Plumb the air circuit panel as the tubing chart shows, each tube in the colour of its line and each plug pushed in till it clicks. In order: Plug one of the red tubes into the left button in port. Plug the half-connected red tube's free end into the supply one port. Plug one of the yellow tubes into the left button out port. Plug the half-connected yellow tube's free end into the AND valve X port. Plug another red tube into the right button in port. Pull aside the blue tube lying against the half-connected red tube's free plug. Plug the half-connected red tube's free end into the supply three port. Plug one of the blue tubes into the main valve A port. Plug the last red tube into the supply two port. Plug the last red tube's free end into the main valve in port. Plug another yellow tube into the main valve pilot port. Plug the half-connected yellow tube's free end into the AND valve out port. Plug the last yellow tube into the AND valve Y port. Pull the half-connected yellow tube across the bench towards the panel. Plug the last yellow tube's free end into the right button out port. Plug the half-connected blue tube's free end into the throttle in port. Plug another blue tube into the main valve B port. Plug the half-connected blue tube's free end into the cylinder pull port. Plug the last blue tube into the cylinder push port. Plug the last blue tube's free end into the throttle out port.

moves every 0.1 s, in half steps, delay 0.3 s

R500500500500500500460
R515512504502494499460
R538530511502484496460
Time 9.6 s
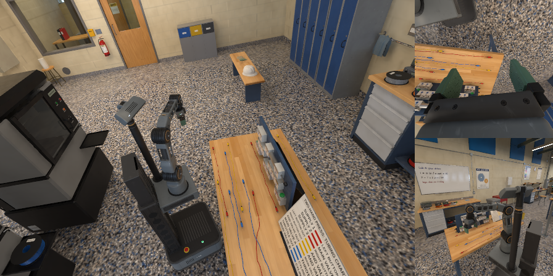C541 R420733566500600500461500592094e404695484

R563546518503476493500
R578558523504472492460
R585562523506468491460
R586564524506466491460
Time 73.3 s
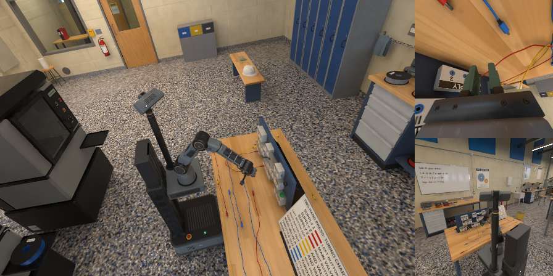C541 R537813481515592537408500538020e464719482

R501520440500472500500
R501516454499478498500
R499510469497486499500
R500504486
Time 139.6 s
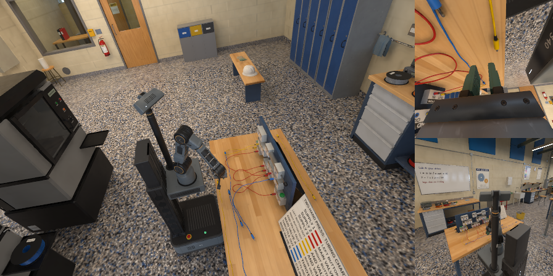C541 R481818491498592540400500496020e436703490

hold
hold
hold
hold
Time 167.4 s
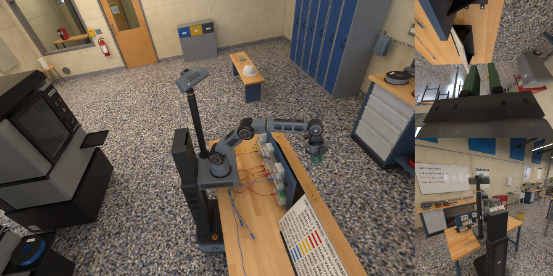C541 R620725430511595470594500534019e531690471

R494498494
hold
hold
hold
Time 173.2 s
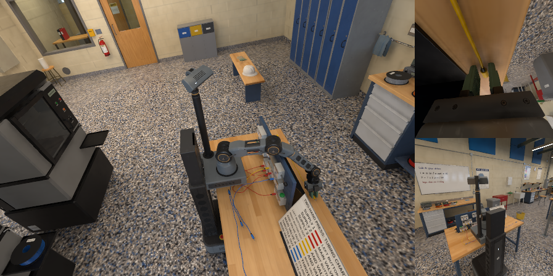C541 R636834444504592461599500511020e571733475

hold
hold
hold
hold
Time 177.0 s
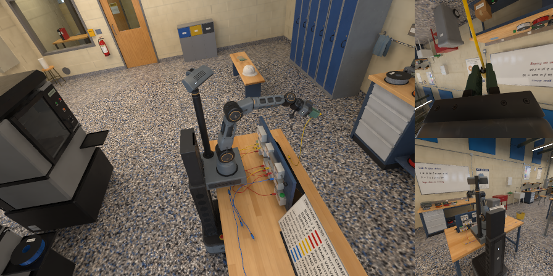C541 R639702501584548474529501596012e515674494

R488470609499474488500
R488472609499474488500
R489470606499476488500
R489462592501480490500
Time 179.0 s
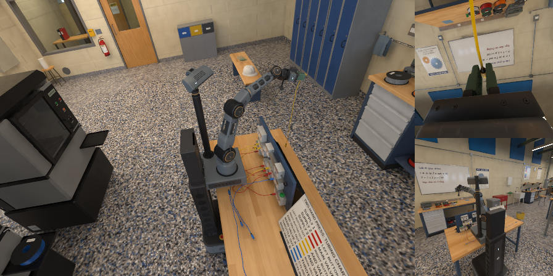C541 R633665553595529510489501599011e517676504

R452418443502500477500
R447422439502500477500
R446426437503500479500
R448426436503500476500
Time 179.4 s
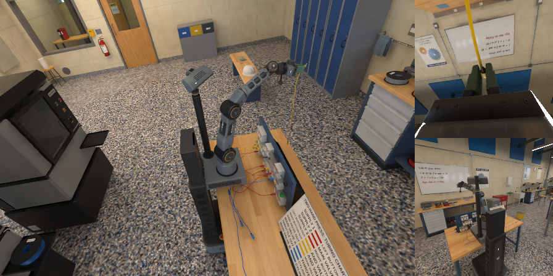C541 R626647544598517511489501599011e511674499

R449426435503502476500
R449424435502502477500
R449422438502500477500
R449420438503500476500
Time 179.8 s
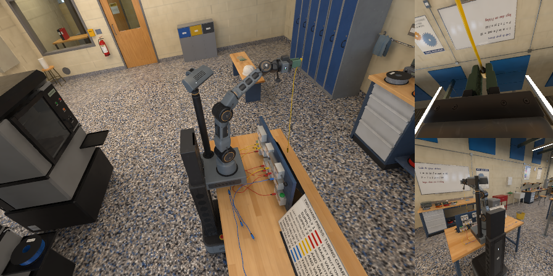C541 R613628529599497511489501599011e496672490

R452418438503500476500
R454418442502500477500
R456416445503502479500
R459410450503502479500
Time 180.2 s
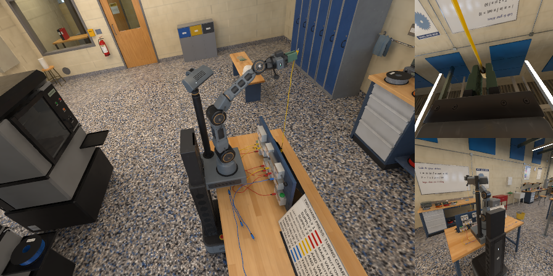C541 R603613517598482511489501599011e490672487

R464408457501500480500
R472418466502500484500
R479434473502500489500
R488462486
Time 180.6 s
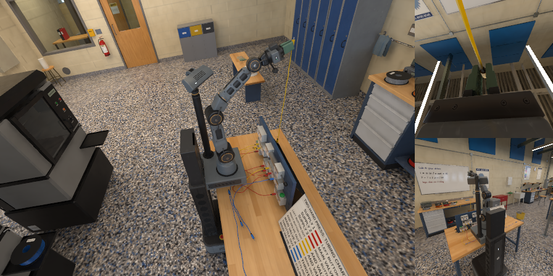C541 R592592504593465510490501599011e491672489

R497488495501500497500
hold
R500500500
hold
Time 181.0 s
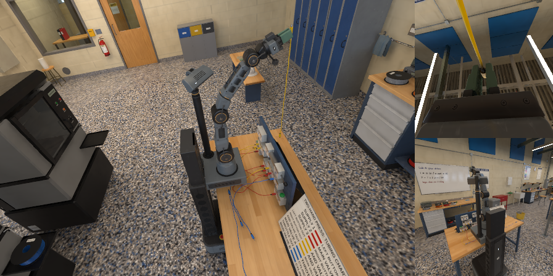C541 R589581499591459510490500599011e497672490

B498500500
B491500500
B480500500
B468500499
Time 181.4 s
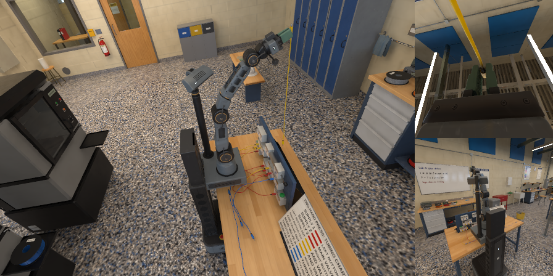C541 R589581499590459509490500599011e497672490

B458500497
B449500497
B442500498
B438500499
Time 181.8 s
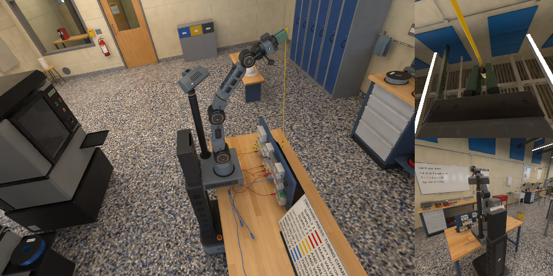C541 R579581499590459510489500599011e484672489

B435500499
B433500500
B434500500
B438500500
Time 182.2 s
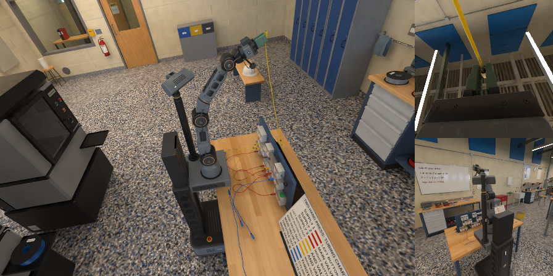C541 R557581496590458510490500599011e465672487

B444500500
B451500500
B459500500
B469500500
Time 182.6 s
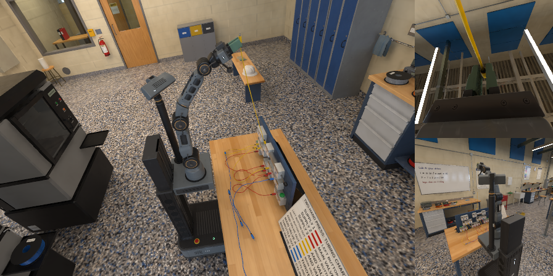C541 R528580494590458510490500599011e437672484

B481500501
hold
hold
hold
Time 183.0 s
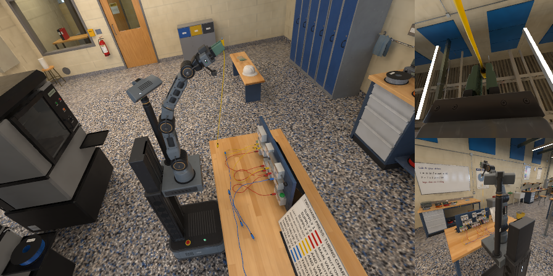C541 R510580492590458510490500599011e418672482

hold
hold
hold
hold
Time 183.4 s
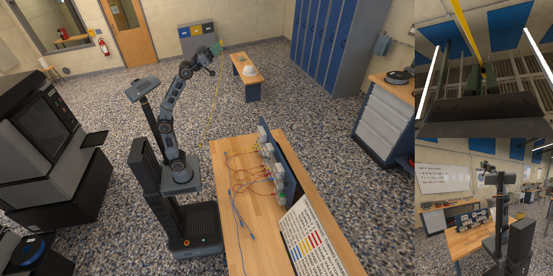C541 R509581492591459509490500599011e417672482

hold
hold
hold
R500502500
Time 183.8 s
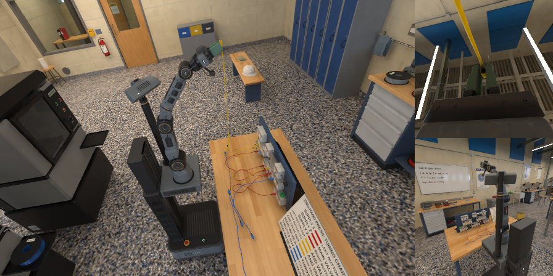C541 R509581492590459510489500599011e417672482

R500512500e500512500
R500526500e503528501
R500540500e497540499
R500552500e484542498
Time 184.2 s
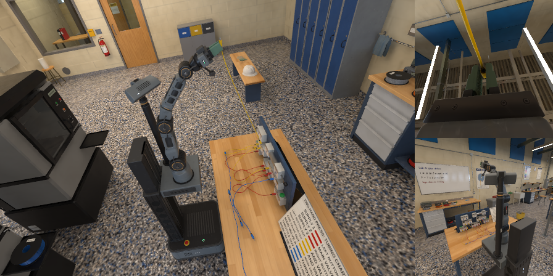C541 R509581492590459510489500599011e417672482

R499550498e487542499
R499542498e498542501
R503540501e503542501
R501542502e500540500
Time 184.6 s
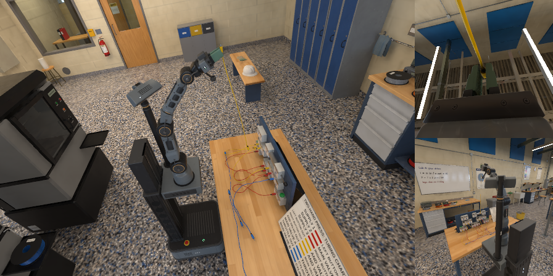C541 R509589492590458510489500599011e415679482

R498540501e500540500
R499538498e503540501
R502538499e506540501
R502530499e518542502
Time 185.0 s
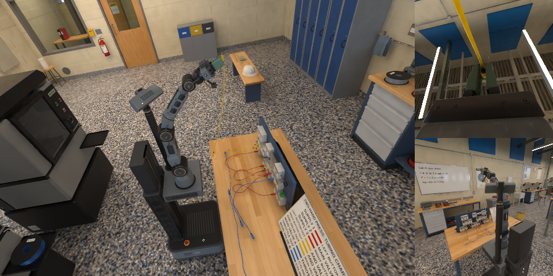C541 R509599492590459510489500599011e414688482

R500514500e518526502
hold
hold
hold
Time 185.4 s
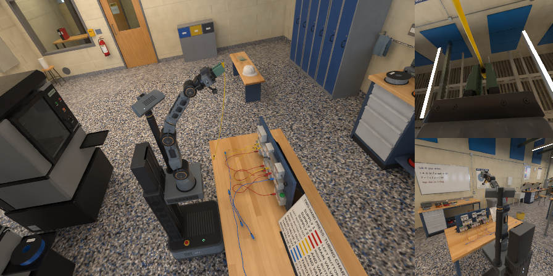C541 R509606492590459510489500599011e416697482

hold
hold
hold
R498526516499496503500
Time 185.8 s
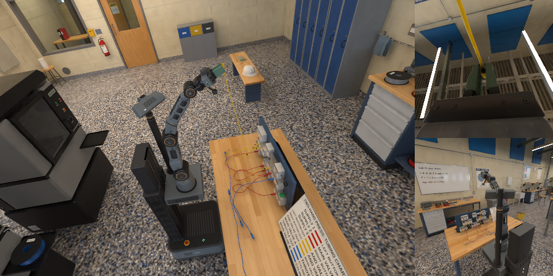C541 R509607492590459510489500599011e417698482

R498554533499492506500
R487570552498490508500
R480574567498486511500
R468566582497482514500
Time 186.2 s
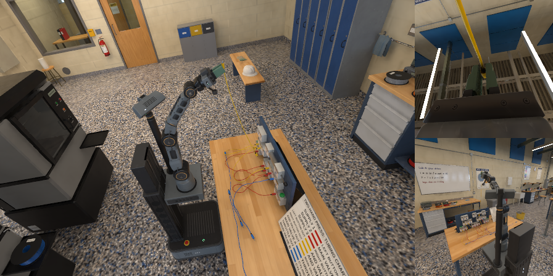C541 R509611494591460511488500599011e410698481

R459552590497480514500
R456544597496480515500
R458540600496478515500
R468540603496478515500
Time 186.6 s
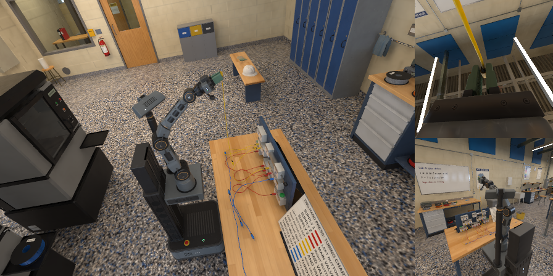C541 R504624507592466520479501598011e401700477

R479542605494480513500
R493544608493480514500
R506544609493478514500
R518544606493478512500
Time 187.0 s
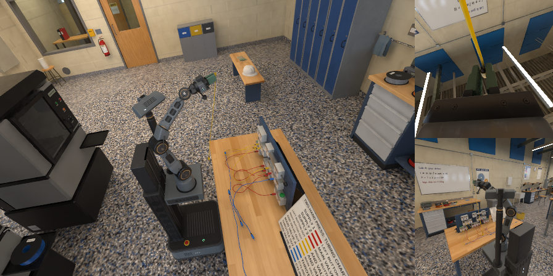C541 R495634531590478537462500593011e403700469

R526546603493480512500
R525550599492480513500
R520556595492480513500
R511568584492482510500
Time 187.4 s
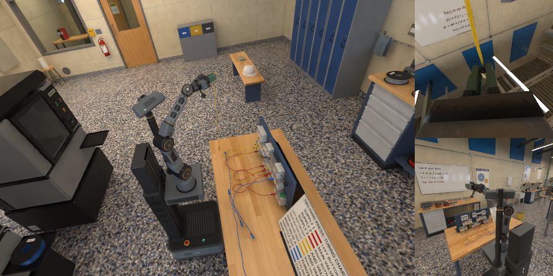C541 R496643551586487549450501587011e409699474

R500576572494484509500
R492572553494486506500
R490564536494490506500
R499554513492498510500
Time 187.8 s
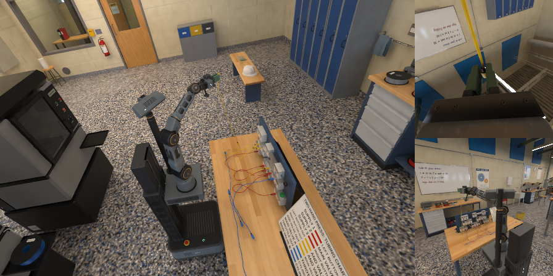C541 R500657574578499562438501578011e416698482

R512548492488504515500
R518546481485508517500
R521548477483508518500
R521550477484508520500
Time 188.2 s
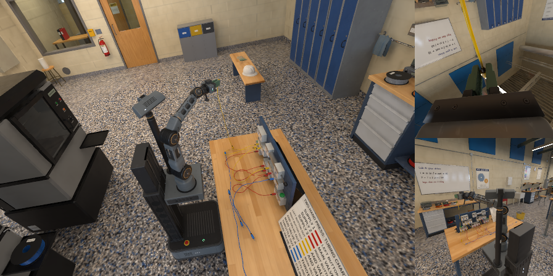C541 R499669580575505566434500575011e416698482

R521550477484510520500
R522552476484510520500
R521552477486510519500
R514534486492506513500
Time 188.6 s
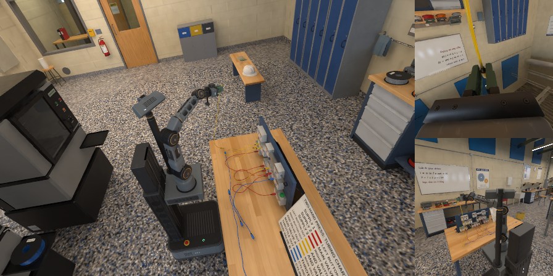C541 R504681574577525559439500579011e416698482

hold
hold
hold
hold
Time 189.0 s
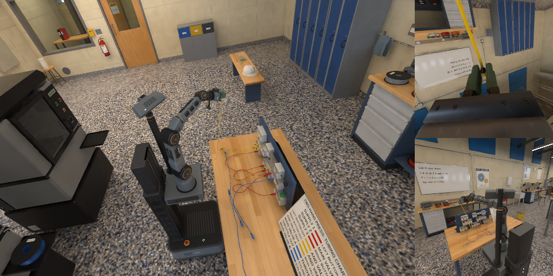C541 R507690571576538553443500582011e417698483

hold
R512528485494504509500
R524560472489510517500
R533582463487514521500
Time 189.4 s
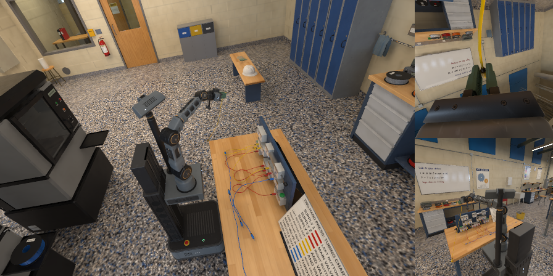C541 R507690571576538553443500582011e417698483

R537592458486516522500
R538596456486516522500
R540598456490516521500
R539598457492516520500
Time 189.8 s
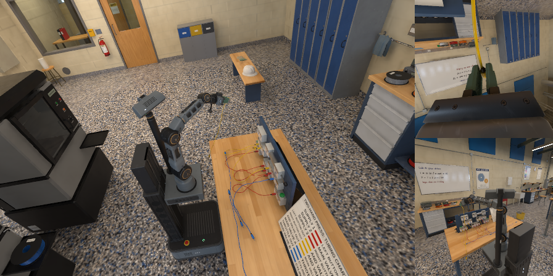C541 R512703565574551544450500586011e418698484

R538598456491516518500
R537598454492516520500
R535598452492514520500
R534596451493514519500
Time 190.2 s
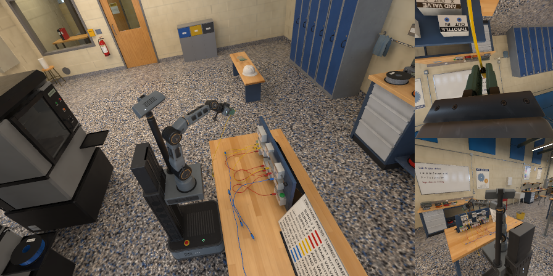C541 R521725555570565531460500592011e421698486

R532594447495514518500
R529594447495514518500
R528594445493512519500
R527592443495512518500
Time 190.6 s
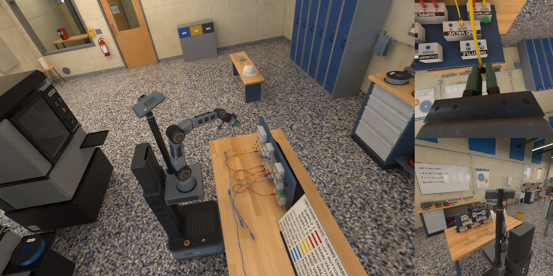C541 R528746544562576520470500596011e427699489

R527590439497512517500
R523590437497510517500
R521588438497510517500
R520580443496510515500
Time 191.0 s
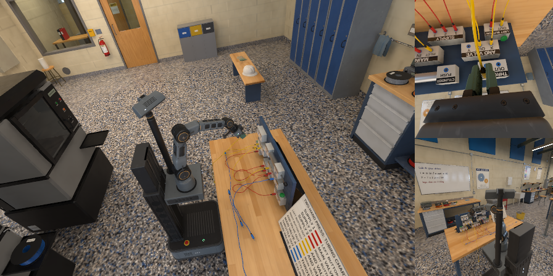C541 R534764534554583512478500598011e433701491

R519570449497508514500
R513552462499506510500
R508534476499504506500
R501516487
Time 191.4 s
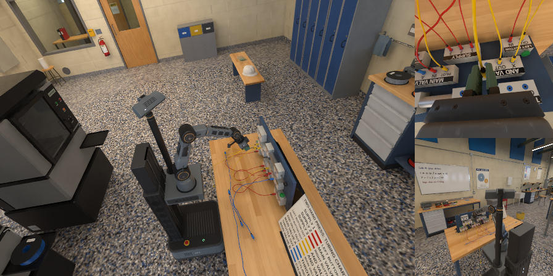C541 R539783520544590506486500599011e443704492

hold
R500500500
hold
hold
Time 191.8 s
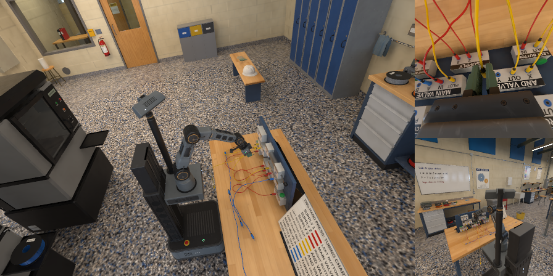C541 R541791514540592504489500599011e448706491

hold
hold
hold
R522510514
R543522532
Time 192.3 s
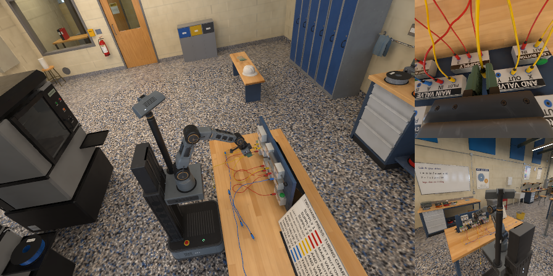C541 R541791514540592504489500599011e448706491

R554530538
R551528533
R543520522
R534512511
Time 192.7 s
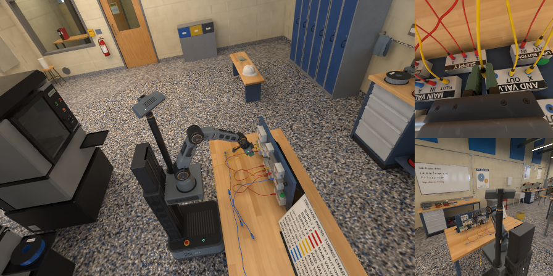C541 R547795519539592504489500599011e453709493

R517504503
hold
hold
hold
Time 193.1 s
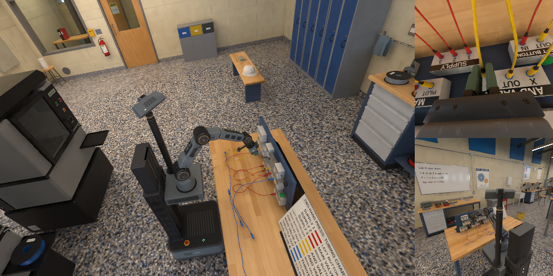C541 R555799523540592504489500599011e462715497

hold
hold
hold
hold
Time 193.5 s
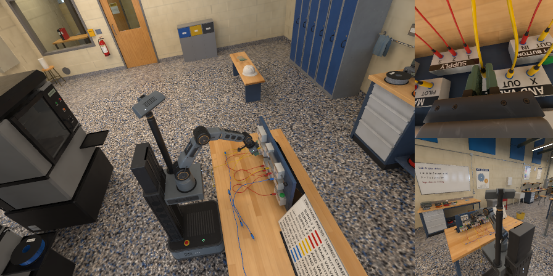C541 R555799523540592504489500599012e463715497

hold
hold
R506500506500502500500
R512498511
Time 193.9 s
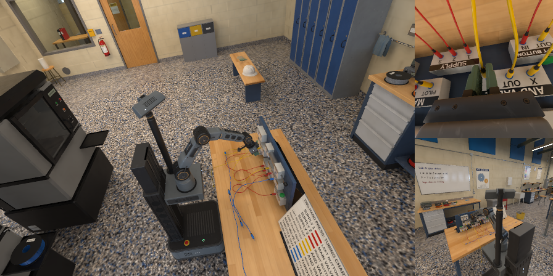C541 R555799523540592504489500599012e463715497

R515498512
R515500504
R516500502
R517500501
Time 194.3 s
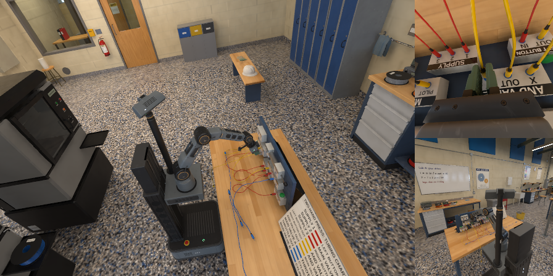C541 R557798524540592504490500600012e464716498

R520498501
R523500502
R520500501
R513500501
